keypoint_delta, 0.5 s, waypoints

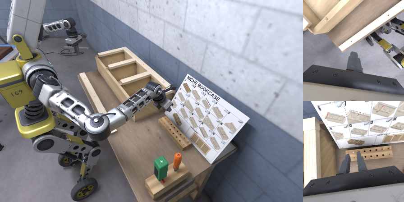R 94 645 669, 39 87 30, 61 0 -79, 20. L -533 558 1151, 0 100 0, -30 -1 -95, 0. Base. Camera 810, 0 66 75, 100 -1 0

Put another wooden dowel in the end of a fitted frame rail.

R588589391501499501501499501 B500500500
